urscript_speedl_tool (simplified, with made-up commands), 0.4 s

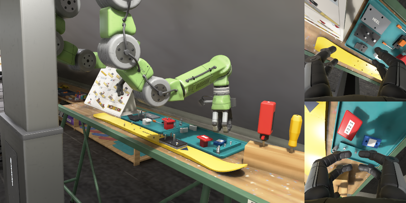R 290 318 997, 12 99 -7, 45 1 89, 14, tips 18 -15 131, 18 15 130, -18 15 130, -18 -15 130. L -106 253 1390, 0 100 0, 94 0 -33, 94, tips 18 55 147, 18 -55 147, -18 -55 147, -18 55 147. Base. Camera 1249, 1 20 98, 100 -4 0

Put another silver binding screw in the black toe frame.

right: speedl(in_tool([-0.092, 0.076, 0.008, 0.00, 0.00, 0.00]), a=5)
right: rq_move(227)
right: set_thumb([0.000, 0.000, 0.000])
right: set_index([0.000, 0.000, 0.000])
right: set_middle([0.000, 0.000, 0.000])
right: set_ring([0.000, 0.000, 0.000])
left: speedl(in_tool([-0.001, 0.001, -0.001, 0.00, 0.00, 0.00]), a=5)
left: rq_move(64)
left: set_thumb([0.000, 0.000, 0.000])
left: set_index([0.000, 0.000, 0.000])
left: set_middle([0.000, 0.000, 0.000])
left: set_ring([0.000, 0.000, 0.000])
set_base([0.000, 0.000, 0.000])
